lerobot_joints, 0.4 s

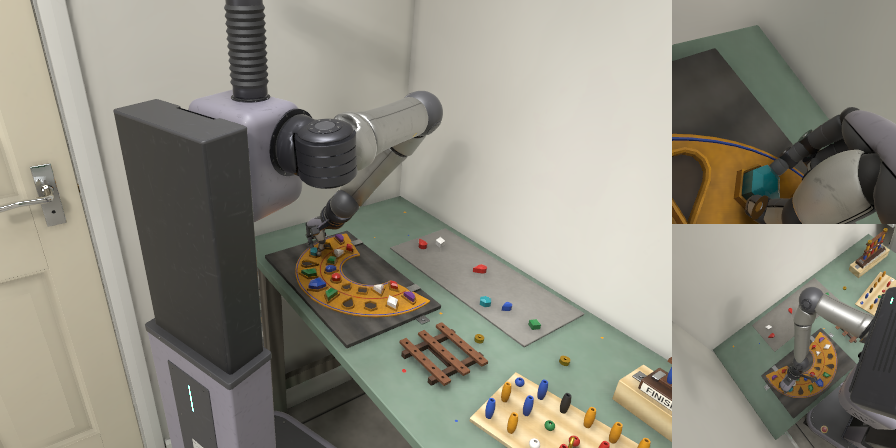R joints 96 7 32 112 -16 22 -64, 323 87 796, -2 5 -100, 27 96 4, 13, tips 13 20 104, 13 53 105, 6 38 52, -8 36 46. Torso joints 831. Base. Camera -570 -684 1527, 69 54 -49, 62 -78 1
{"j1.pos": 96.5, "j2.pos": 6.7, "j3.pos": 32.3, "j4.pos": 112.1, "j5.pos": -15.8, "j6.pos": 22.1, "j7.pos": -63.6, "grip.pos": 16, "thumb_x.pos": 13.1, "thumb_y.pos": 20.4, "thumb_z.pos": 104.4, "index_x.pos": 12.8, "index_y.pos": 53.1, "index_z.pos": 105.1, "middle_x.pos": 5.7, "middle_y.pos": 38.1, "middle_z.pos": 52.3, "ring_x.pos": -8.2, "ring_y.pos": 36.3, "ring_z.pos": 46.4, "t1.pos": 831.1, "forward.pos": 0.0, "left.pos": 0.0, "turn_left.pos": 0.0}

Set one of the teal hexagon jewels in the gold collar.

{"j1.pos": 96.2, "j2.pos": 6.6, "j3.pos": 32.3, "j4.pos": 111.7, "j5.pos": -15.9, "j6.pos": 21.9, "j7.pos": -63.5, "grip.pos": 21, "thumb_x.pos": 13.1, "thumb_y.pos": 16.9, "thumb_z.pos": 104.6, "index_x.pos": 12.6, "index_y.pos": 56.7, "index_z.pos": 105.3, "middle_x.pos": 5.8, "middle_y.pos": 37.5, "middle_z.pos": 53.2, "ring_x.pos": -8.2, "ring_y.pos": 35.9, "ring_z.pos": 46.8, "t1.pos": 831.1, "forward.pos": -0.1, "left.pos": 0.1, "turn_left.pos": 0.0}
